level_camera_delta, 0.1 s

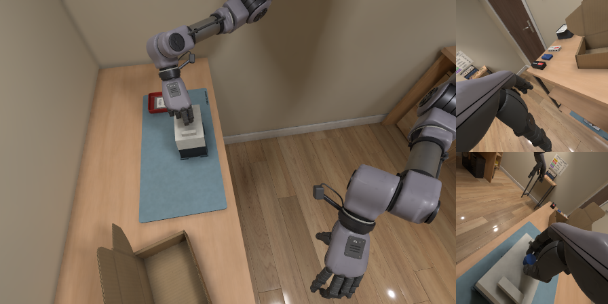R -140 597 511, 0 100 1, 35 1 -94, 17, tips 14 31 124, 22 63 126, 5 62 125, -12 41 57, -27 39 52. L 213 587 62, -9 99 -5, 23 7 97, 96, tips 15 12 123, 26 -105 124, 5 -106 125, -16 -106 122, -40 -102 103. Base. Camera 749, 0 85 53, 100 0 0

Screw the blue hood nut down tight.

R501500499499563501485t503520493i499487496m500493497r500501499l500500499 L500500500500500500500 B500500500
